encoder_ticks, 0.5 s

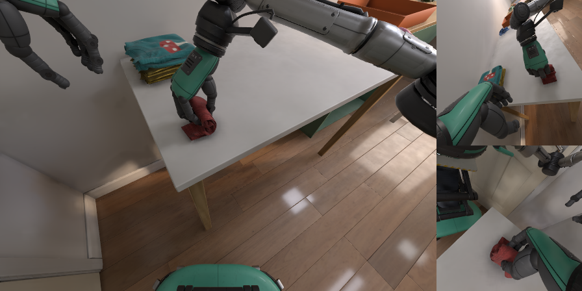R joints 113 20 -80 83 114 -86 -58, 515 37 834, 7 -13 -99, -53 84 -15, 11, tips 15 30 124, 21 57 125, 4 57 126, -13 51 122, -28 53 109. L joints 91 71 -35 120 94 -88 14, 499 234 951, 0 -1 -100, -84 54 0, 40, tips 15 -20 124, 21 -74 126, 4 -74 125, -13 -75 122, -28 -77 109. Torso joints 81. Base. Head 0 32. Camera 245 0 1087, 59 0 -80, 0 -100 0
3332,2273,1136,2992,3351,1075,1393,11,15,30,124,21,57,125,4,57,126,-13,51,122,-28,53,109,3085,2858,1653,3414,3117,1047,2211,40,15,-20,124,21,-74,126,4,-74,125,-13,-75,122,-28,-77,109,81,0,0,2048,2047,2412

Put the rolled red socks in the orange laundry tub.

3377,2269,1138,2985,3367,1051,1425,0,15,33,124,21,55,125,4,55,125,-13,50,122,-28,53,109,3083,2858,1652,3414,3117,1048,2210,40,15,-19,124,21,-74,126,4,-74,125,-13,-75,122,-28,-77,109,82,0,0,2048,2048,2412
